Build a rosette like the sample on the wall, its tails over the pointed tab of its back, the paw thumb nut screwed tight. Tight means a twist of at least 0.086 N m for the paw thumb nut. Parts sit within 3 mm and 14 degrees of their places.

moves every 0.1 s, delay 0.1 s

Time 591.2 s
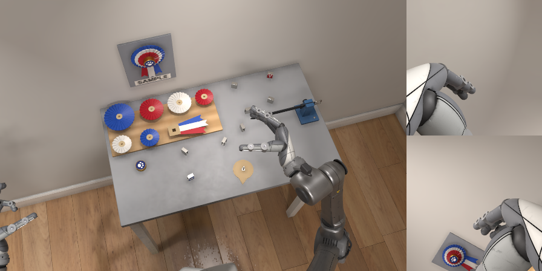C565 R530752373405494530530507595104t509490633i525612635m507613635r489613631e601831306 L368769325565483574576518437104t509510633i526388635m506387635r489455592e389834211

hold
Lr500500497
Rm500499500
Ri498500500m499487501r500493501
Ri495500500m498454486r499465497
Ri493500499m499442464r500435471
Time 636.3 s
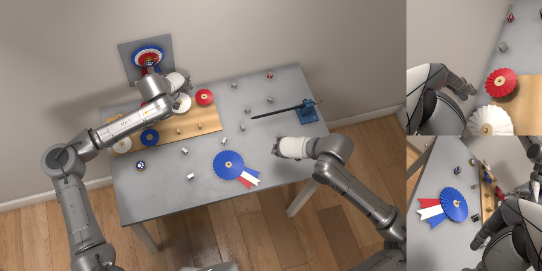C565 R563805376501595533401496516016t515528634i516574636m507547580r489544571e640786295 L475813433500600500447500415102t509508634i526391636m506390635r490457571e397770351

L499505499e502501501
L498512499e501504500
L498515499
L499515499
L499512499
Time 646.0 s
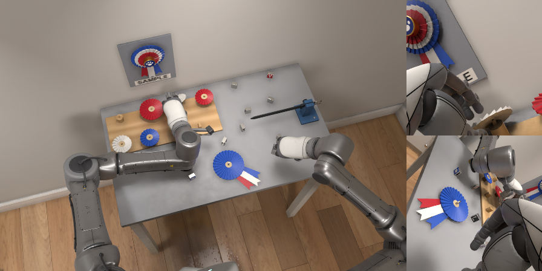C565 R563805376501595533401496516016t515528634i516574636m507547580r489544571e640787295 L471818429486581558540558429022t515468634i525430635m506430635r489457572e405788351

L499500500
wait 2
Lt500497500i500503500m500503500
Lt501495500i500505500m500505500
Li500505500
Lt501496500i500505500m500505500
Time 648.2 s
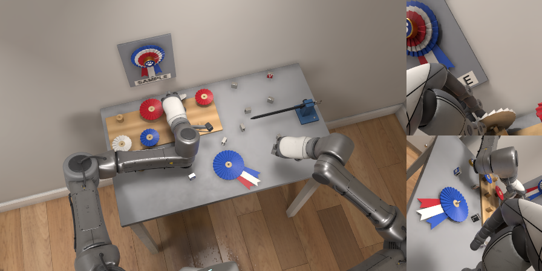C565 R563805376501595533401496516016t515528634i516574636m507547580r489544571e640787295 L470816431487580558539558429001t517459634i526442636m507442635r489456565e405788351

L502477501e503485505
L503475500t501491497r500499497
L503477500
L502483500
L501492499t501491497r500498499
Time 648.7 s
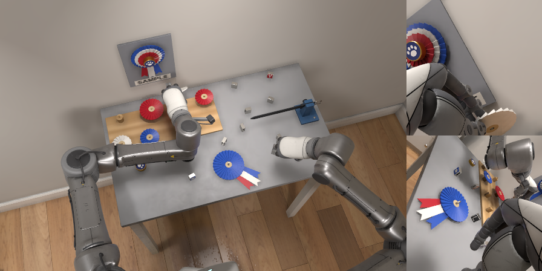C565 R563805375501595533401496516016t515528634i516574636m507547580r489544571e640787295 L472805432487580558539558429001t517459634i526442636m507442635r489455561e406781353

hold
L499499499
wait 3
Rt499496501i500506501m499500505
Rt497485502i500519502m499505524 Lt500491497
Rt495472501i506530501m497529547
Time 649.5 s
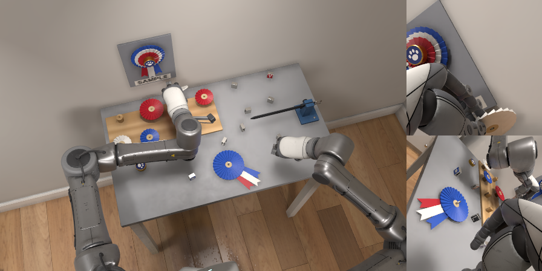C565 R563805376501595533401496516020t514526635i516577636m507546583r489544571e640787295 L472803432487580558539558429001t517459634i526442636m507442635r489453560e406780354

Rt495468498i509531498m497554548
Rt496476497i508520497m498557530
Rm503536508 Lt500491497m499505497
Ri502503499m503518500 Lt500491497
Lt500491497
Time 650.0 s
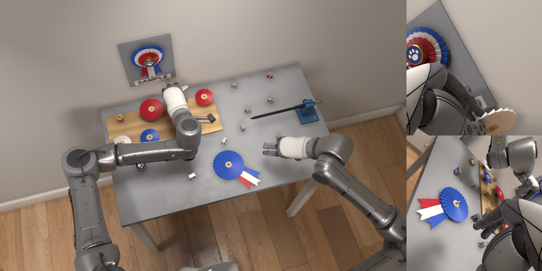C565 R563805376501595533401496516103t509490633i525612635m505607635r489544571e640787295 L472803432487580558539558429001t517459634i526442636m507442635r489453560e406780354

R499497500t500502500i500498500m501502500 L500498498500501500500t500491498
R499489503499501501500t500502501i500499500 L503495492501503501500t500491497m500505498
R499481507497502501500 L506491485502505501500t500491497
R494477511492503502500 L510492481504509501500t500491497
R488476515487504504500 L512494479506513501500t500492497e487498495
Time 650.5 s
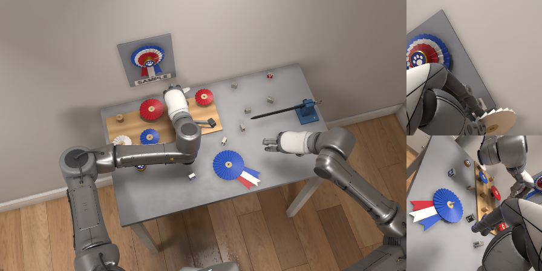C565 R563800378501596529402495518100t509492633i525606637m507610635r489544571e639785297 L475800428489579560534560428001t517459634i526441636m507442635r489453560e405780353

R483479517486505505500 L514497477507516501500t500492497e485498494
R479483516486506505500 L516498475507516502500t500491497
R475487516485506504500 L518498474506516502500t500491498
R472490517485506504500 L520498473506516501500t500491498
R469494516486506505500 L521500472507516501500t500491497e493502496
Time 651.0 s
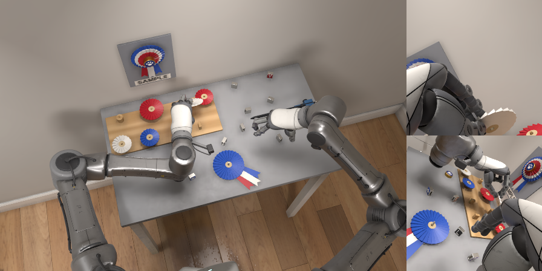C565 R552791386494600501405494530100t509492634i525606637m507610635r489544571e629778315 L485799415505571571511570429001t517459634i526442636m507442635r489453560e398780350

R468497515486505505500 L522501471507517502500t500491497
R468499515486505505500 L523500471506517502500t500491497
R467501514486506505500 L523501471506516501500t500491497
R468504512486506504500 L523501471507516501500t500491497e497503498
R469507511486506505500 L522501472507517501500t500491497e497500498
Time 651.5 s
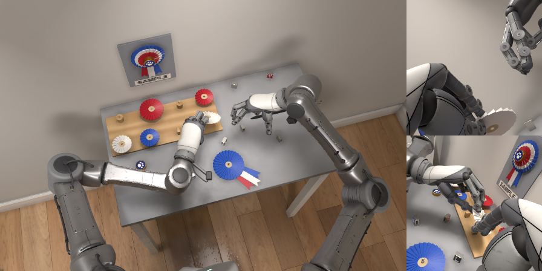C565 R534790394484595474409496541100t509492634i525606637m507610635r489544571e613777331 L498799400525562575489578439001t517459634i526442636m507442635r489453560e395782348

R471510509486506505500 L521501473506516501500t500492497
R474511507488505504500 L520501474505514502500t500492497
R478511503491504503500 L518500479504510501500t500491497
R484510500495503502500 L514500484502505500500t500491497
R492506499 L508500491500502500500t500491497
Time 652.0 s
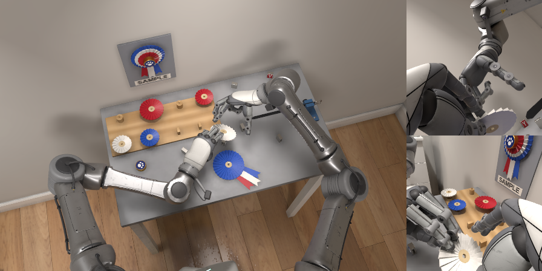C565 R519796397474585454413500549100t509492634i525606637m507610635r489544571e600780338 L509799388540555573474583451001t517459634i526442636m507442635r489453560e395784348

Lt500491497e500498501
Lt500491497
Lt500491497
R500499498t500498499i500507498m500502500 L500499499t500491497
R499502495499499500500 Lt500491497
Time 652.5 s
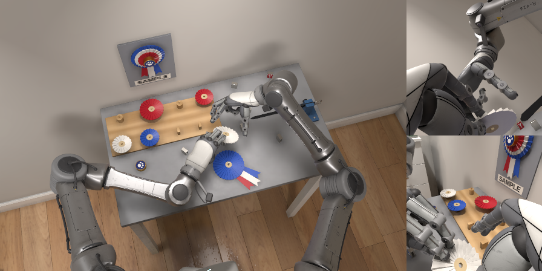C565 R518797397474585454413500550100t509492634i525606637m507610635r489544571e599781339 L510800387541556572473583451001t517459634i526442636m507442635r489453560e396784348

R498506493m500502500 Lt500492497
R497510492t500499500 Lt500492497
R497511492 Lt500492497
R498509492 Lt500491497
R498506494 Lt500491498
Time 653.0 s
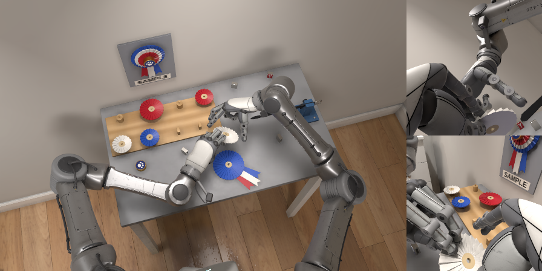C565 R517802394474584453413501549104t509489633i525612635m507612635r489544571e600784337 L510799386541556572473583451001t517459633i526442636m507442635r489453560e396784348

R499503497 Lt500491498
R499501498 Lt500491497
Lt500491497
Lt500492497
Rt501504501i500498500m500498500 Lt500492497
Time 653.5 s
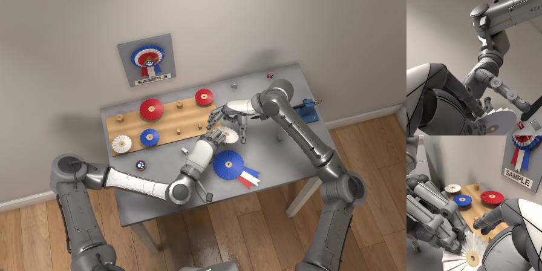C565 R516803393474584453413501549104t509490633i525612635m507612635r489544571e601786336 L510799387541556572473583451001t517459634i526442636m507442635r489453560e396784348

Rt501508501i500495501m500494500 Lt500492497
Rt502510501i500492500m500491500 Lt500492497
Rt502510500i501493499m500490500 Lt500492497
Rt501503499m500495500 Lt500492498
Rt500499500i500500499m500495500 Lt500491498
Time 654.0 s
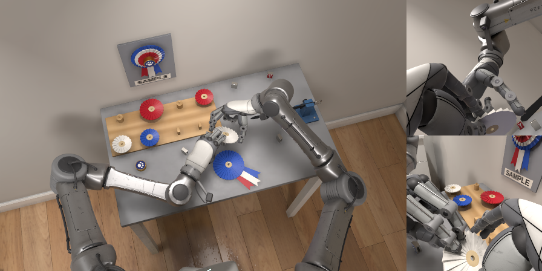C565 R516803393474584453413501549085t510500634i526602636m507602635r489544571e601786336 L510799387541556572473583451001t517459633i526442635m507442635r489453560e396784349

Rt500504500m500499500 Lt500491498
Rt500509501i499499501m500497500r500500497 Lt500491497
Rt500509501m500497500 Lt500491497
Rt500508501i500497501m500494500r500500497 Lt500491497
Rt500507500r500500497 Lt499492497
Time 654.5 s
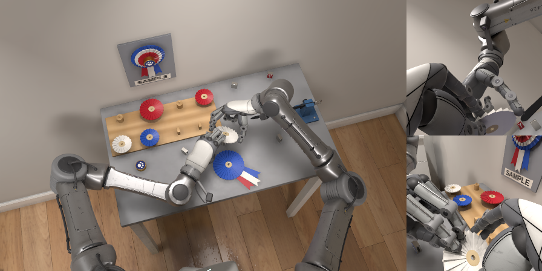C565 R516803393474584453413501549084t511502634i525602636m507601635r489544568e601786336 L510799387541556572473583451001t517459634i526442636m507442635r489453560e396784348

Rt500508500i500497500r500500497 Lt499492497
Rt500508500r500501497 Lt499492497
Rt500508501r500501497 Lt499491497
Rt500508501r500501497 Lt499491497
Rt500508501r500501498 Lt500494498i499504499m500504498
Rt500508500m500495500 Lt500498499i500501499m500501499
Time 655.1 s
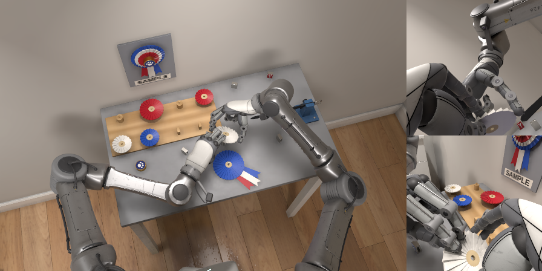C565 R516803393474584453413501549083t511501634i525601636m507601635r489545563e601786336 L510799387541556572473583451001t517459633i526442636m507442635r489453560e396784349

Rt500508500r500501499 Lt500501500i500499500m500499500
Rt500508500
Rt500508501 Lt500501500i500499500m500499500
Rt500508501 Lt500501500i500499500m500499500
Rt499508501 Lt500503500i500497500m500497500
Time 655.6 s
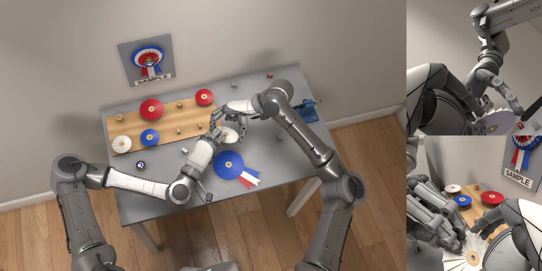C565 R516803393474584453413501549083t511501634i525601636m507601635r489546562e601786336 L510799387541556572473583451004t517461634i526440636m507441635r489453560e396784348

Rt499508500 Lt499507500i500492500m500492500r500501503
Rt499508500 Lt498510500i500489500m500489500r500501506
Rt499508500 Lt498512500i500487500m500487500r500501506
Rt499508501 Lt498513500i500488500m500488500r500501506
Rt499508501 Lt498512500i500489500m500488500r500502505
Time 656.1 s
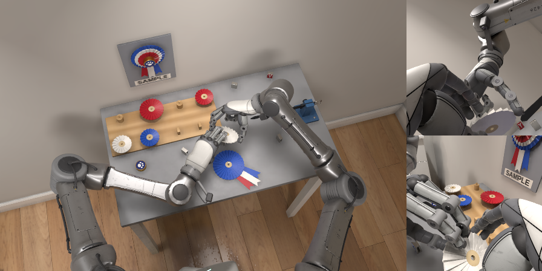C565 R516803393474584453413501549083t511501634i525601636m507601635r489546562e601786336 L510799387541556572473583451029t515472634i526427636m507427635r489455566e396784349

Rt499508501 Lt498512500i500489500m500489500r500502504
Rt499508500i500498500 Lt498512500i500489500m500489500
Rt499508500 Lt498512500i500489500m500489500r500500501
Rt499508500 Lt498511500i500489500m500489500
Rt499508500 Lt498511500i500489500m500489500
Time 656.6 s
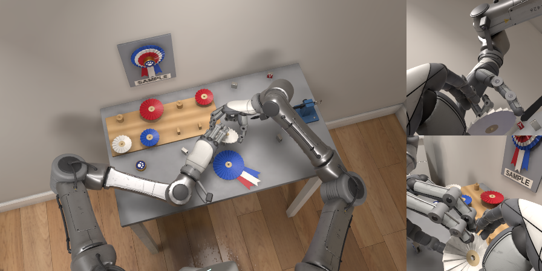C565 R516803393474584453413501549083t511501634i526601636m507601635r489546562e601786336 L510799387541556572473583451066t512491634i526409636m507409635r489457571e396784349

Rt499508500 Li500492500m500492500
Rt499508500 Lt499503500
Rt499508501
Rt499508501
Rt499508501
Rt499508500 L499498498
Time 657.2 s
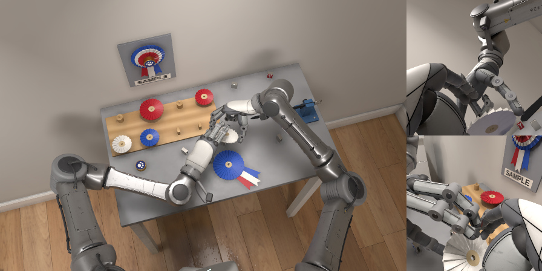C565 R516803393474584453413501549083t511501634i526601636m507601635r489546562e601786336 L510799387541556572473583451083t510499634i526400636m507400635r489457571e396784349

Rt499508500 L494494493
Rt499508500 L487489488
R500499499t499508500 L477485490497500502500e479480492
R500500499t499508500 L471484496493499504500e471470489
R503503496503500498500t499508501 L472488505488498506500e472466488
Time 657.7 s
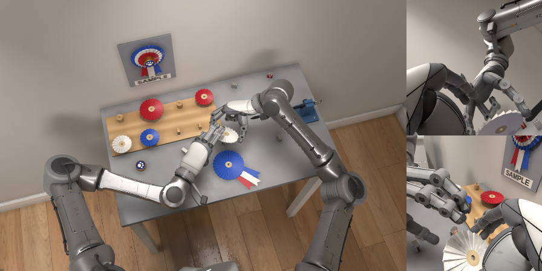C565 R516803393474584453413500549083t511502633i526601636m507601635r489546562e601786337 L504796383540557571472582450083t510499634i526400636m507400635r489457571e391780346

R505507494507500496500t499508501 L476493514485497507500e479464490
R506508494510500495500t499508501 L481496520484497507500e486463493
R505507494511500494500t499508500m501495500 L485500526484497508500e492463496
R505507494511500494500t499508500 L488503531484497508500e499467499
R505508494511500494500t499508500e511500493 L492506535484497508500e507472504
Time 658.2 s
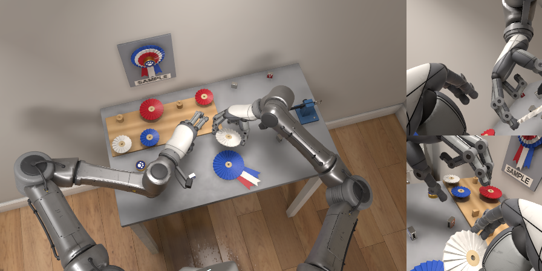C565 R519807391481592465413500549083t511501634i526601636m507601635r489546562e605787333 L492794391529579554466561429083t510499634i526400636m507400635r489456571e381760341

R505507494511500494500t499508500m500495500 L498508539485497508500e517475510
R505507493511500494500t499508500 L503511541485497508500e526478515
R505508493511500494500t499508501 L507514543484497508500e533479518
R505509494511500494500t499508501 L511515545484497508500
R505510494511500494500t499508501 L514516545485497508500
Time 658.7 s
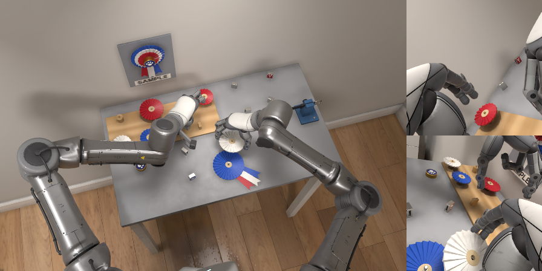C565 R522812389492599485413500550083t511502633i526601636m507601635r489546562e611787329 L490801412514595527463531412083t510499634i526400636m507400635r489456571e390746347

R505510493510500494500t499508500 L515517544486497508500
R506511493506500496500t499508500 L514516539488497507500
R506511495503500499500t499508500 L513514534491498506500
R503507496t499508500 L510511527496499504500e539505511
Rt499508501 L507508518499499502500
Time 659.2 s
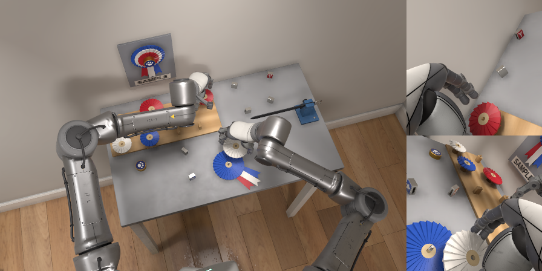C565 R526818387500600500413500550083t511502634i526601636m507601635r489546562e616791325 L496810434501600501466501406083t510499634i526400636m507400635r489456571e416742357

Rt499508501 L502505509
Rt499508501
Rt499508500
Rt499508500
R499499498t499508500 L500501499
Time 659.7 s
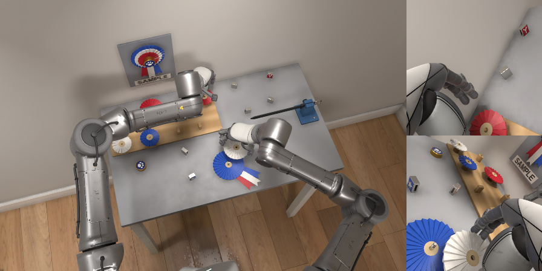C565 R526819387499600500413499550083t511502634i526601636m507601635r489546562e616791324 L498813439500600500466500406083t510499634i526400636m507400635r489456571e422744359

R496501493t499508500 L500506499
R492502485t499508501 L499512500
R488503479t499508501 L498515500
R486504477t499508501 L498515499
R488503480t499508500 L499512499
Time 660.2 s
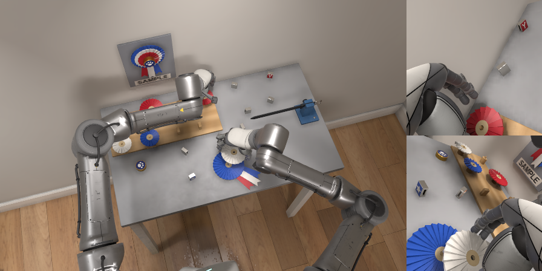C565 R523820381499600500413499550083t511501634i526601636m507601635r489546562e616793323 L498818440499600500466500406083t510499634i526400636m507400635r489456571e423747359

R491502485t499508500 L499508500
R495501491t499508500 L499504499
Rt499508500
Rt499508500
Rt499508501 L500499499
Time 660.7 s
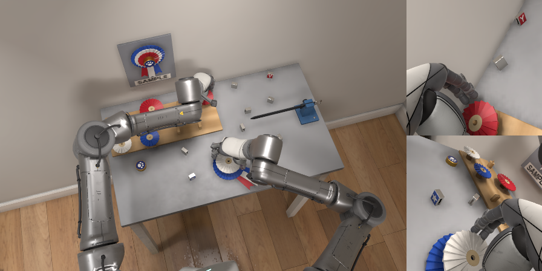C565 R519821375499600500413499550083t511502634i526601636m507601635r489546562e616795323 L498822440499600500466500406083t510499634i526400636m507400635r489456571e423750359

Rt499508501
R500502499t499508501
R500505499t499508500
R500507499t499508500
R500507499t500508500
R500506499t500508500
